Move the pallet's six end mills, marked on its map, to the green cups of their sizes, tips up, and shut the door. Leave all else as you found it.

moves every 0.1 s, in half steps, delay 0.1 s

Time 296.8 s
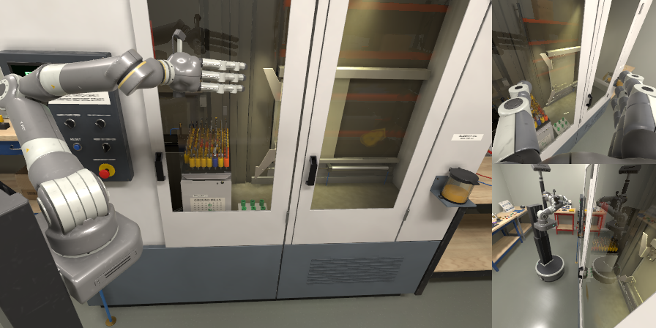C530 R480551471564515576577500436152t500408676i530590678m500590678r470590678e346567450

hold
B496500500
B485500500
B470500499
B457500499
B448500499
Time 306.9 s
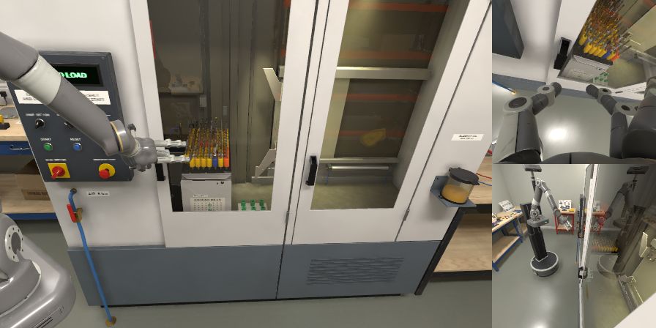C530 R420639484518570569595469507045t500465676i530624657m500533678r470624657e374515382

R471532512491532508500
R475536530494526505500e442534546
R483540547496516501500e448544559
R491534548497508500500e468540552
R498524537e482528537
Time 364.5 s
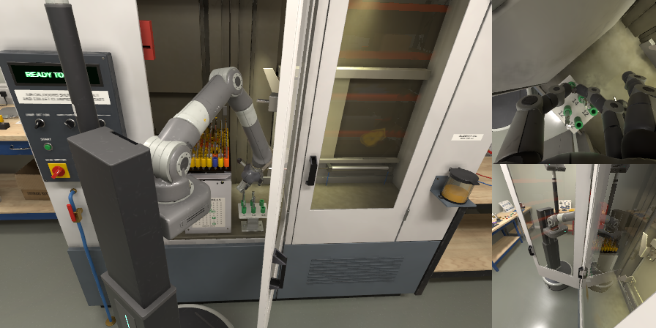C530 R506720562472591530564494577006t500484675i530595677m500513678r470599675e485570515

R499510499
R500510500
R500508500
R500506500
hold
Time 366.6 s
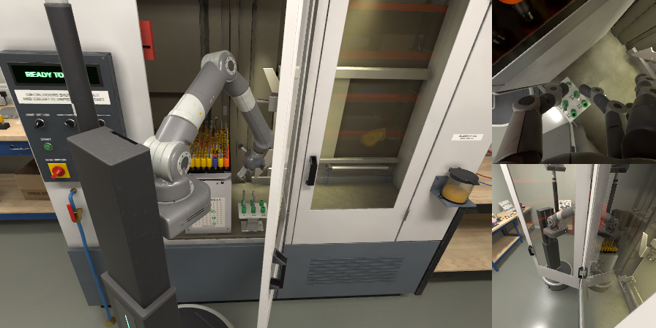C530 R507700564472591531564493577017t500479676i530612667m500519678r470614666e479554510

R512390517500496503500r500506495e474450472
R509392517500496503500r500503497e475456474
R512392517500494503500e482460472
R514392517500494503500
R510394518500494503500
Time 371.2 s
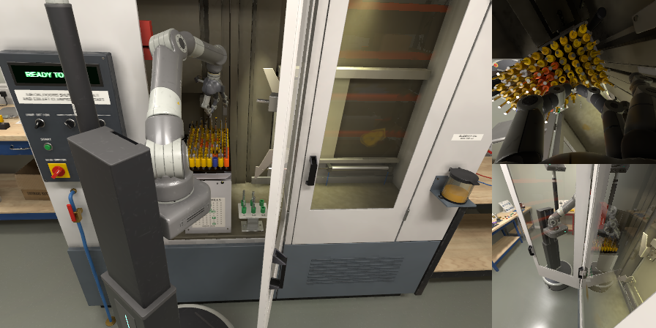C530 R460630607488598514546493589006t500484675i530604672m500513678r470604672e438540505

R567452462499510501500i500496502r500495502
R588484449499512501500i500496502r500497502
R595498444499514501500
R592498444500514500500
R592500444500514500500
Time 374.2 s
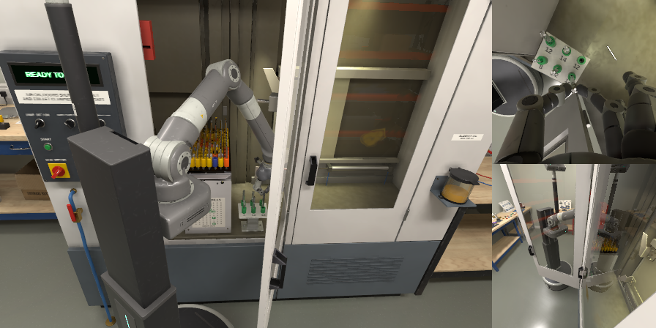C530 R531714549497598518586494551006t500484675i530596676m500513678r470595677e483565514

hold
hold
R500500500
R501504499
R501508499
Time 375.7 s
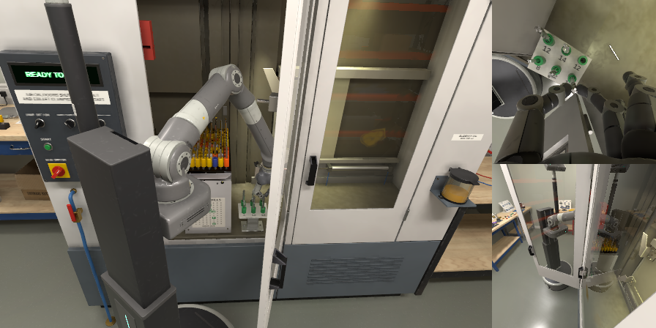C530 R531719549497598518586494551006t500484675i530596676m500513678r470595677e485568514

R500510500e500508503
R500510500e503510503
R500510500e504508501
R500508500e504508501
R500504500e503504500
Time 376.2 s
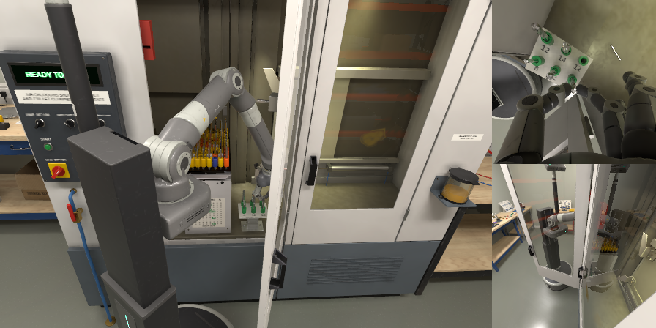C530 R531723550497598518586494551006t500484675i530596676m500513678r470595677e485571515

hold
hold
hold
R500500500503500500500t500509497i500499500m500487495
R500500500504500501500t500502499i500499500m500497499
Rt500499500i500501500m500501500
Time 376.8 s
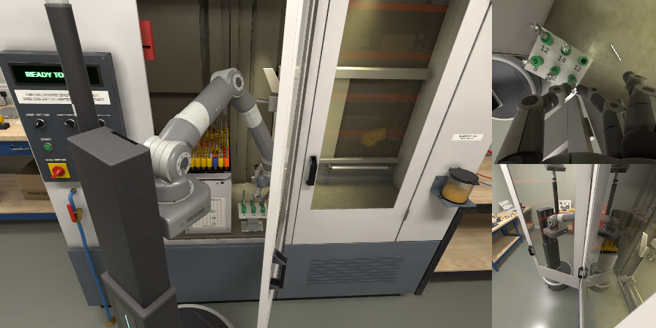C530 R531723550497598519586493551006t500484675i530595676m500513678r470595677e486571515

R500500500501500501500t500497500i500501500m500502500
R500496500t500496500m500503500
R500492500t500496500m500503500
R500478500
R499462499499500499500i500513493m500502500r500513493
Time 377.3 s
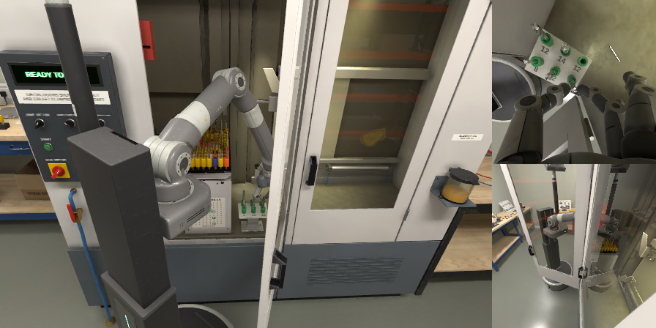C530 R531722550496598520586493551014t500480676i530596676m500517678r470595677e488570514

R497438503i500520488r500517491
R496420507497498500500t500499500i500520487m500501500r500517490e456450497
R490410516499496501500i500514490m500501500r500513491e450448494
R485406524500494503500i500510492r500507494
R482402530500492503500i500507494r500508494
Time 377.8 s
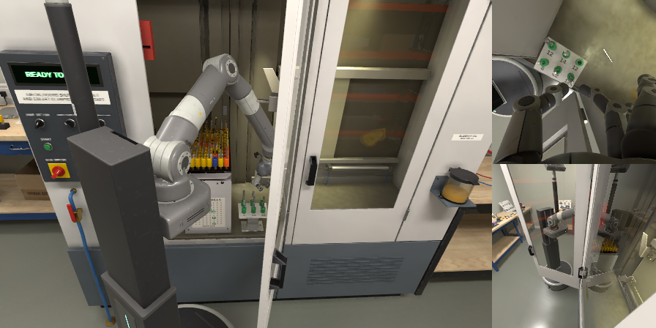C530 R530704551496598520585493552017t500478676i530617663m500519678r470613667e479558512

R481402532501492501500i500505496
R479402533503492503500
R480402536503492506500r500505496
R481402534502492504500r500505496
R481402534503492503500r500505496e468464478
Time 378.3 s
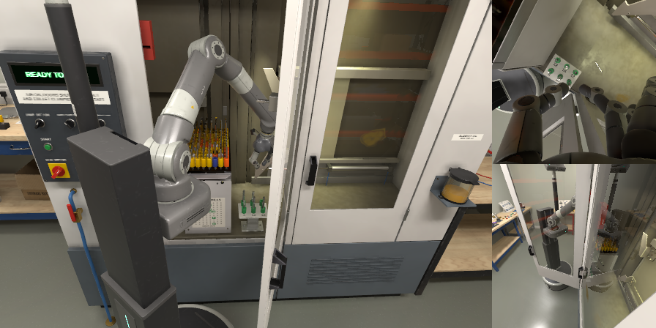C530 R525677560493597522581493558018t500478676i530625657m500520678r470619662e469543505

R481402534503492503500r500504496
R480404536503490503500r500503497
R477406539502490504500
R470410543503492506500
R459418549504490504500
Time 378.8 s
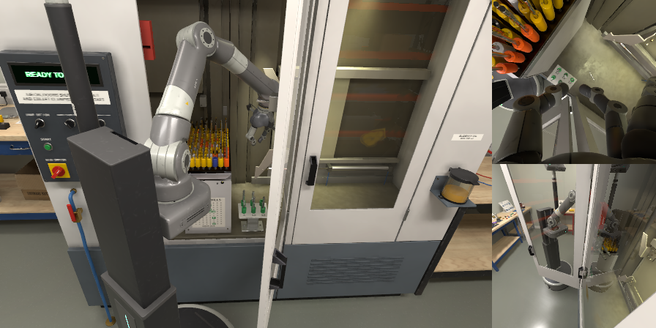C530 R519650570488596524577493564018t500478676i530625657m500520678r470624657e462534498

R450428555504490504500
R442442561503490506500
R434454566503488506500e479506510
R426470568504488504500e478512517
R422486567504490504500e481516520
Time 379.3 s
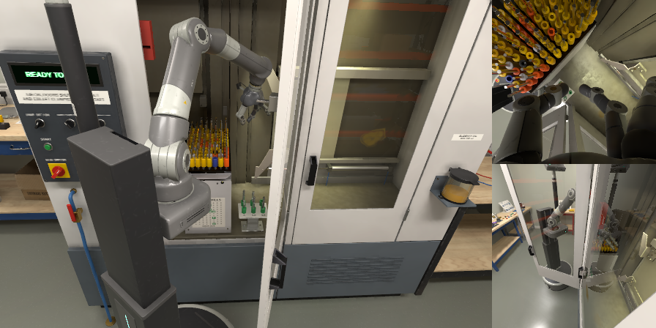C530 R504631586482595526570494571018t500478676i530625657m500520678r470624657e457532496

R421498568504490504500e482522524
R421504568504490504500e482526527
R419510567506490506500e482528530
R419512567506490506500
R419512567504490504500
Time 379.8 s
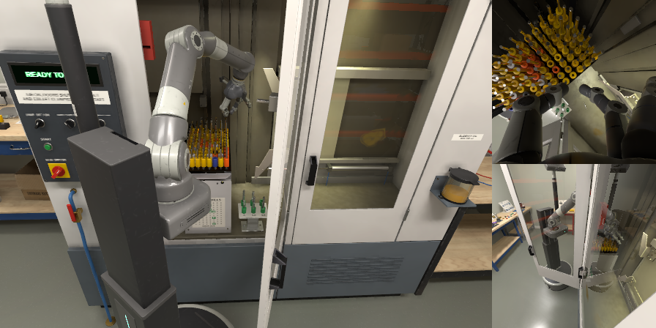C530 R482631605476593527563494577018t500478676i530625657m500520678r470624657e452538504

R422512567504492504500
R428520561504492504500
R437530551504492504500
R462544530
R485552513
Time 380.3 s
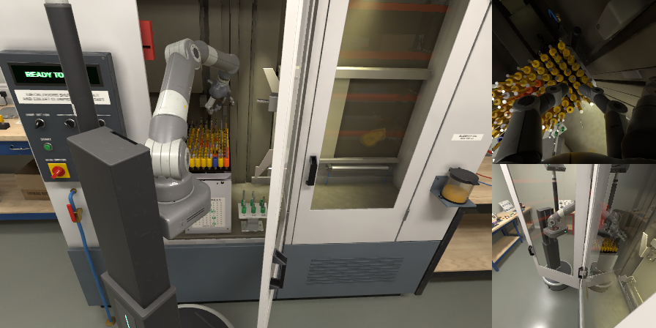C530 R461636622470592527556494583018t500478676i530625657m500520678r470624657e448550513

R499552501
R501546499
R501536499
R500524500
R500512500
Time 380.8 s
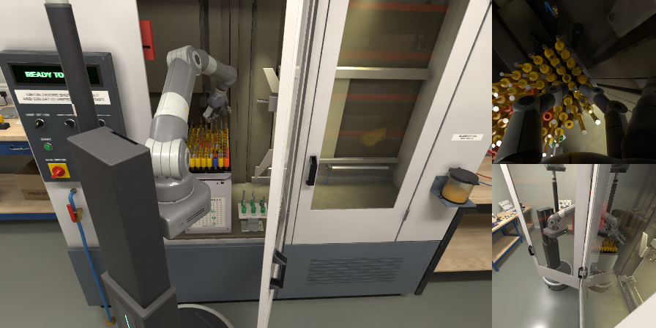C530 R459649624470591527556494583018t500478676i530625657m500520678r470624657e448555516

hold
hold
hold
Rt500505500m500494500
hold
Rm500494500
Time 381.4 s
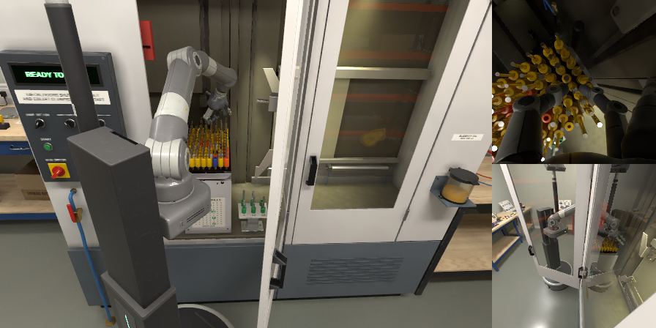C530 R459650624470591528556494583017t500479676i530625657m500519678r470624657e448555517

Rt500505500m500494500
Rt500502499m500496498
Rt500506497i500497502m500489495r500496504
Rt500511495i500493506m500482491r500493506
Rt500513494i500493506m500480490r500493506
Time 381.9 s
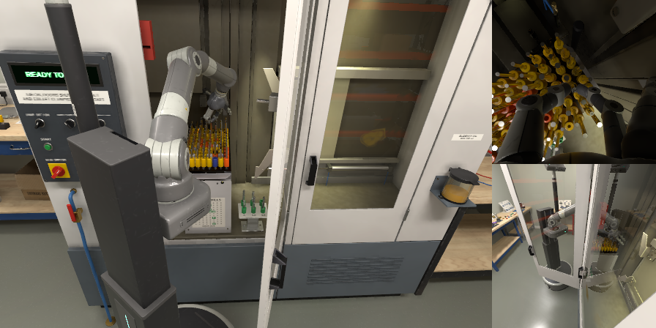C530 R459650624470591528556494583008t500483676i530624658m500513678r470624657e448555517

R501488499i500492506m500480491r500492506
R501472501t500512495i500492506r500492506
R501454501i500492506r500492506e494490494
R500442500i500492505r500492505e494484492
R500428500i500492505r500492505e498480487
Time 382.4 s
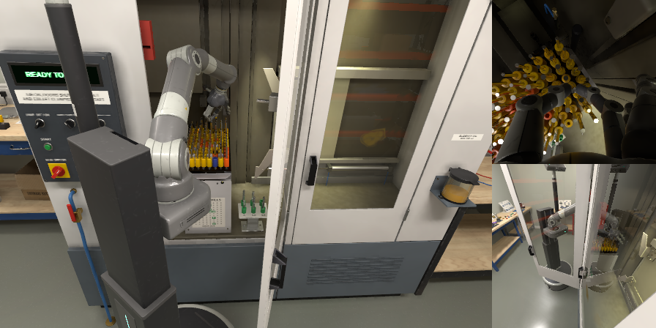C530 R459645624470591528556494582006t500484675i530612667m500513678r470612667e448554516

R501410499i500494504r500493504e503478486
R506400494i500493504r500492504e504474482
R514400488500502500500e505472480
R535422472499506501500i500498501r500494503e509464473
R561458451499512501500i500498501r500494502e512454464
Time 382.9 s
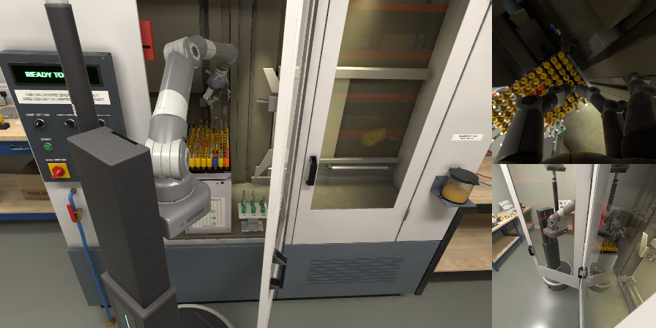C530 R460624623470591528556493582006t500484675i530602673m500513678r470601673e448546511

R578486436500514500500e513450457
R582496432500514500500e513456457
R582498432500516500500
R581500433499516501500
R581500433497516500500
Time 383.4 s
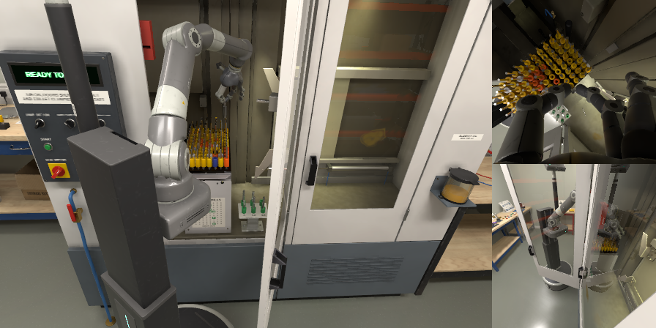C530 R480615607474591533567493574006t500484675i530599675m500513678r470594676e451534499

R582502432499516499500
R579510432500516500500
R576522435500516500500
R574538440497516500500e513494490
R567554445497518500500
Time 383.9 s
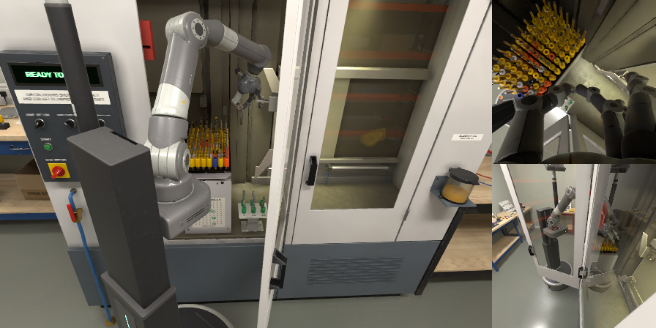C530 R503618588479591536578493562006t500484675i530599675m500513678r470594676e457527490

R554570452499518499500
R547582459499516499500
R537590467500514500500
R528596474501514499500
R521598478501514499500e515528528
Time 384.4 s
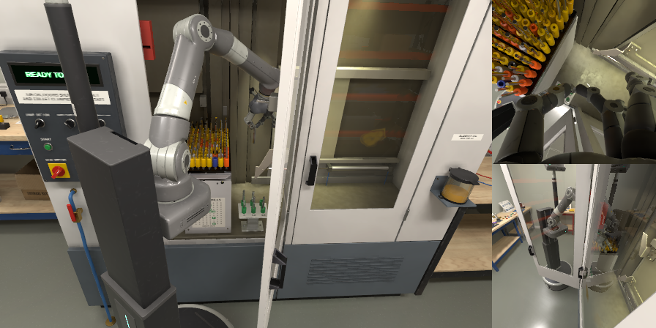C530 R518639576484591538587494549006t500484675i530599675m500513678r470594676e462529492

R519600480500514500500
R519600480499514499500
R521602478499512499500
R519600480501512499500
R519600480501514499500e533546529
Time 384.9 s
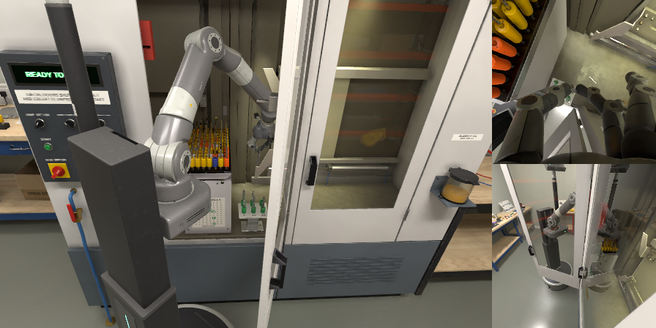C530 R523664571489591539592494539006t500484675i530599675m500513678r470594676e469539501

R518598481501514499500e532550530
R517598483501512499500e537554528
R517594483501510499500e539556523
R514586488501508499500
R508576494500506500500
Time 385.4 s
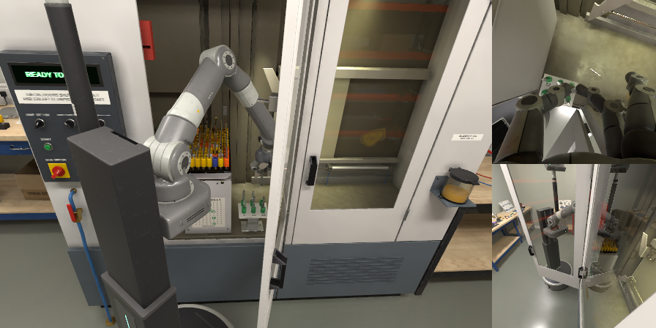C530 R529695565494591541596494527006t500484675i530599675m500513678r470594676e479553509

R504568496500504500500
R501558499
R501546499501502499500
R497528500
R499510501
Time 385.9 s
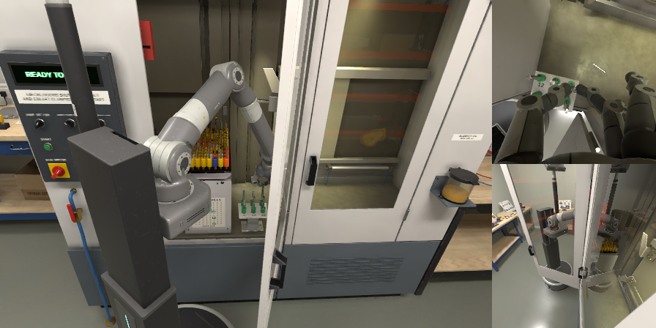C530 R531712564495591541597494524006t500484675i530599675m500513678r470594676e486566513

hold
hold
R501500499
R501504499
R503508500
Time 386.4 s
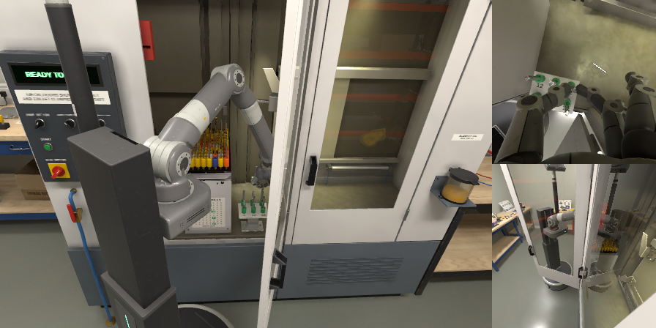C530 R530714564496591541597494524006t500484675i530599675m500513678r470594676e487567513

R503506500
R500504500
R499504499
R500506500
R500508500
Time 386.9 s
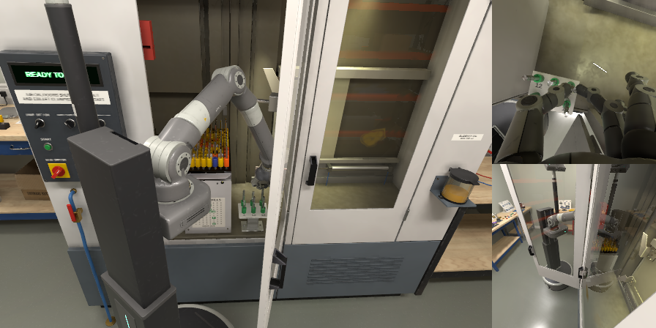C530 R531716564496591541597494524006t500484675i530599675m500513678r470594676e487569513

R500510500
R500510500
R500510500
R500510500
R500510500
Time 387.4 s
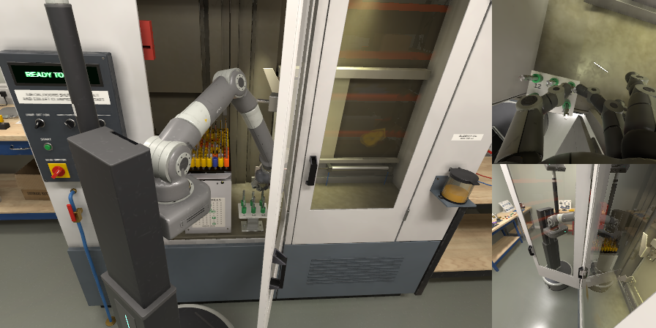C530 R531719564496591541597494524006t500484675i530599675m500513678r470594676e488571514

R500508500
R500508500
R500510497
R500510497
R500506500
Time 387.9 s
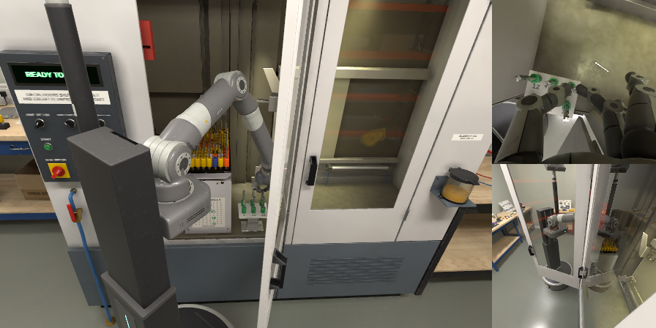C530 R531722564496591541597494524006t500484675i530599675m500513678r470594676e489573514

hold
hold
R500498500503500500500t500509496i500499500m500485494
R500500500504500501500t500503499m500495498
R501500499t500499500i500501500m500501500
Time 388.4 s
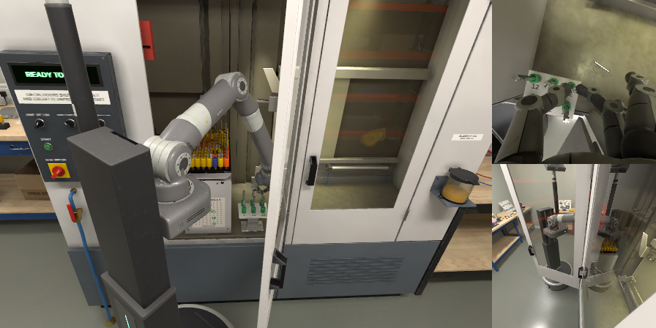C530 R531723564496591542597494524006t500484675i530599675m500513678r470594676e490574514

R501498499t500498500i500501500m500502500
R499496499t500497500m500503500
R499492499t500496500m500503500
R500478500t500487500i500512493m500513500r500513493
R500462500t500484501i500518488m500516500r500517491
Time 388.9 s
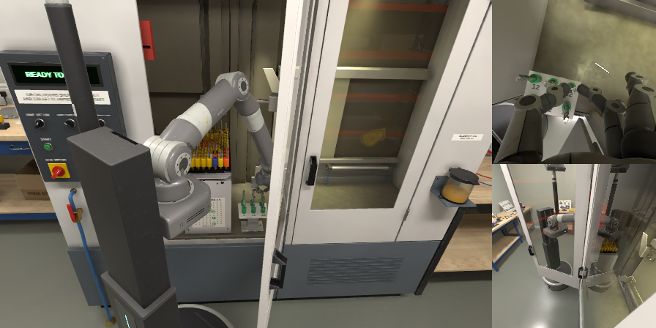C530 R531722564495590543597494524013t500480675i530599675m500516678r470594676e490573513

R497440500499500499500t500488501i500517488m500514500r500522487
R494420497497500500500t500493500i500514489e463438489
R490408493497502500500r500510493
R484404490497504500500i500506495r500508494
R481400488499504501500r500506495
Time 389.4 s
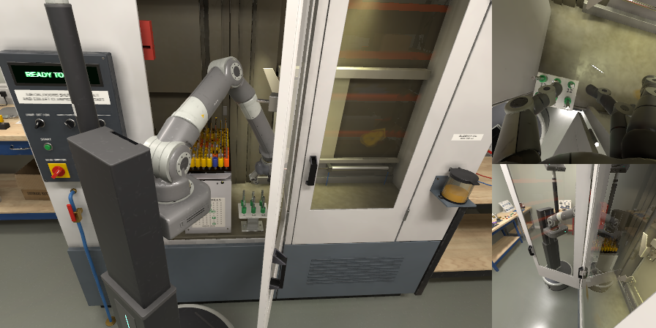C530 R530704563496591542597493523044t500466676i530621660m500533678r470618662e483559510

R478398485500504500500i500502498
R476398485500504500500r500502498
R476396485499504501500
R476398485500504503500
R476398485500506503500e444438449
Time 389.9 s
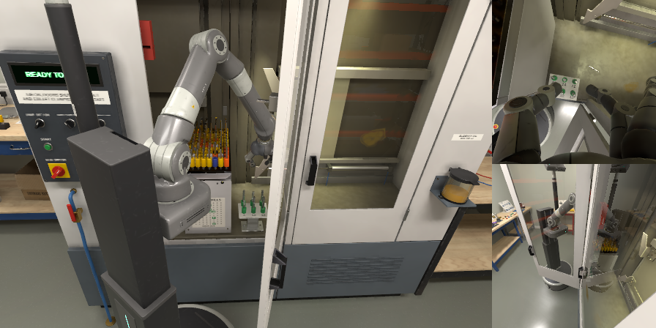C530 R524676559499591542598493518045t500465676i530624657m500533678r470624657e470537498

R471402481499506501500
R461404480497506500500
R451410476497506500500
R441418472497506500500
R430430469496508502500
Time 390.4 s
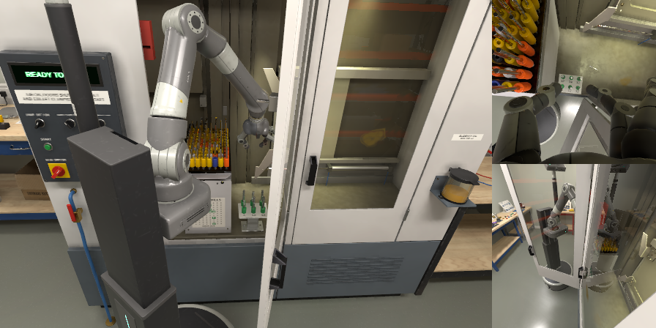C530 R514649554501591542599493512045t500465676i530625657m500533678r470624657e455520480

R423440468494508500500
R423452468494508500500e479466400
R427464469494506500500
R446476476494504500500
R461488485
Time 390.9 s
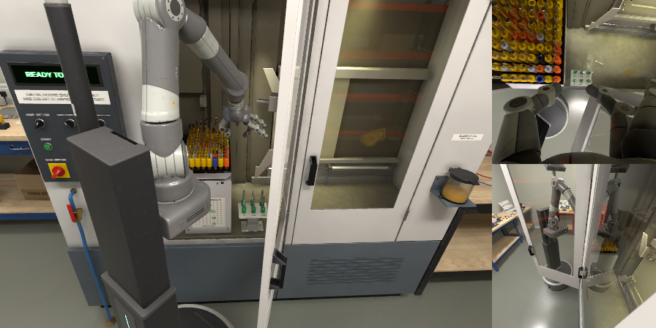C530 R494633545504592540600493505045t500465676i530625657m500533678r470624657e447509453

R479496493497502500500
hold
hold
hold
hold
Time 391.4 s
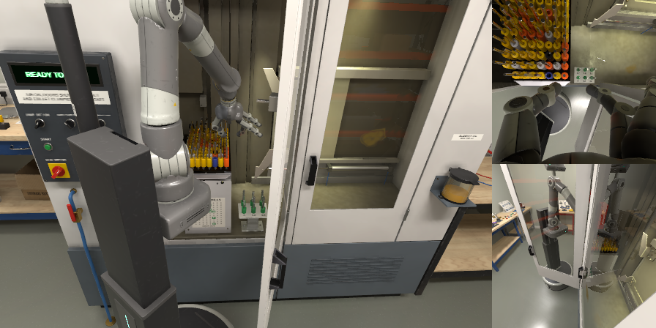C530 R489632542505592538600493503045t500465676i530625657m500533678r470624657e448508447

B495500500
B487500501
B478500503
B469500504
B461500505
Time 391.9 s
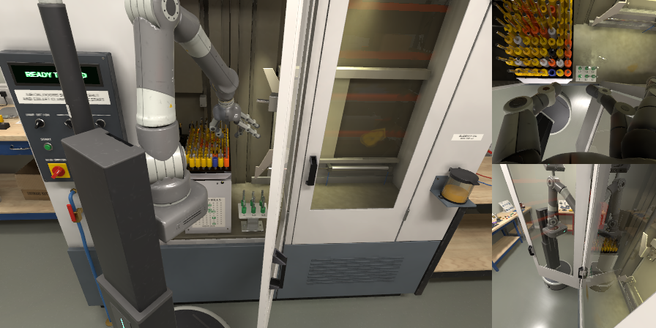C530 R485632539505593538600493504045t500465676i530625657m500533678r470624657e445508443

B454500506
B447500507
B442499508
B438499509
B435499507
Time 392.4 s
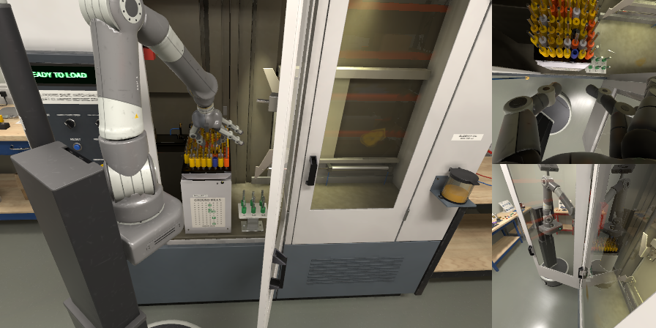C530 R466632518504592538600493506045t500465676i530625657m500533678r470624657e428508422

B432500506
B432500507
B433499509
B435499509
B438500506
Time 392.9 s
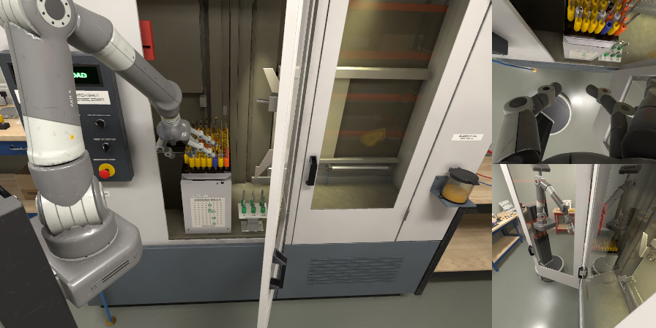C530 R440632490503592538599493509045t500465676i530625657m500533678r470624657e406508392

B442500506
B448500507
B455500506
B462500505
B470500504
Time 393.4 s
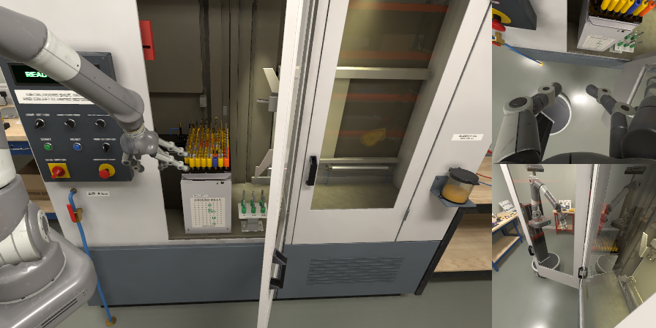C530 R420632465502592538599493511045t500465676i530625657m500533678r470624657e388508367

B479500503
B488500502
hold
hold
R510502484498498504500
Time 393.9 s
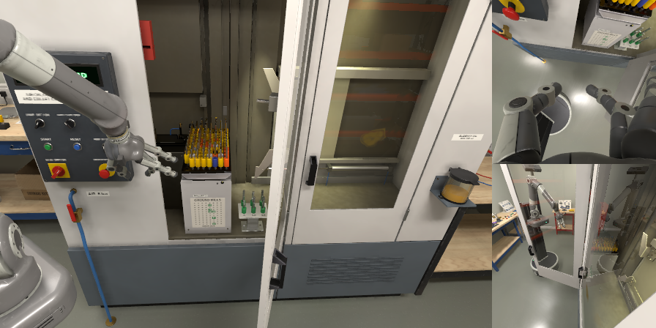C530 R413632457502592538599493512045t500465676i530625657m500533678r470624657e382508358

R518502463495498510500
R533502440493498517500
R542504424491496521500
R546506413490496522500
R549506407488496523500
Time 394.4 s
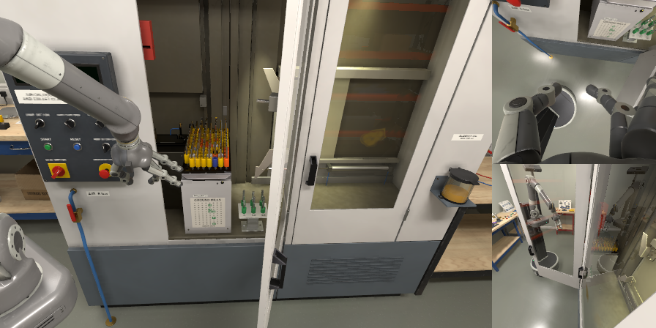C530 R420633445491594534599505515045t500465676i530625657m500533678r470624657e385508355

R549506404488496523500
R551506406489498520500
R552506404488500516500
R551506403488500513500
R548506403488500510500e511508540
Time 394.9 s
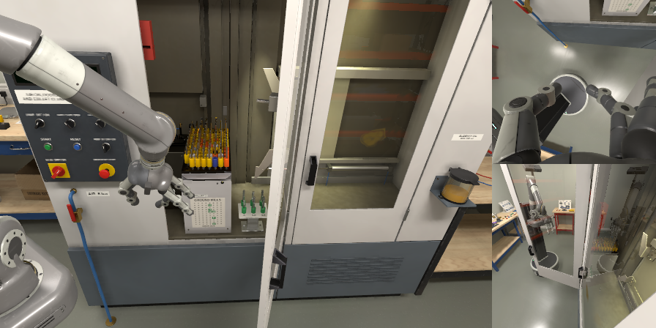C530 R433634419472593525596525515045t500465676i530625657m500533678r470624657e388508359

R549506404490500506500e513508539
R549506404490502504500
R550508401489504499500
R548508400489504496500
R547506401489504494500
